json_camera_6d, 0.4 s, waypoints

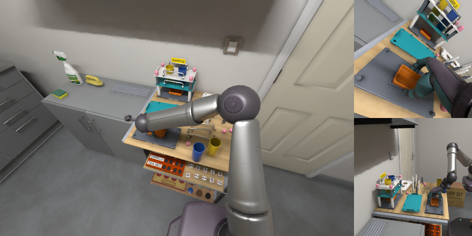R -113 67 786, -2 64 77, 29 -73 62, 57, tips 15 10 125, 24 82 125, 6 82 125, -10 42 58, -22 41 52. Base. Camera 1517, 0 -66 -75
{"arm": {"position": [-0.113, 0.067, 0.786], "rotation": [-0.958, -0.231, 0.171, 0.287, -0.730, 0.620], "gripper": 0.057, "thumb": [0.015, 0.010, 0.125], "index": [0.024, 0.082, 0.125], "middle": [0.006, 0.082, 0.125], "ring": [-0.010, 0.042, 0.058], "little": [-0.022, 0.041, 0.052]}, "base": [0.000, 0.000, 0.000]}

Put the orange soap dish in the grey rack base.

{"arm": {"position": [-0.113, 0.062, 0.781], "rotation": [-0.958, -0.232, 0.172, 0.288, -0.731, 0.619], "gripper": 0.074, "thumb": [0.015, 0.002, 0.125], "index": [0.024, 0.091, 0.125], "middle": [0.006, 0.091, 0.125], "ring": [-0.010, 0.042, 0.062], "little": [-0.022, 0.040, 0.056]}, "base": [0.000, 0.000, 0.000]}
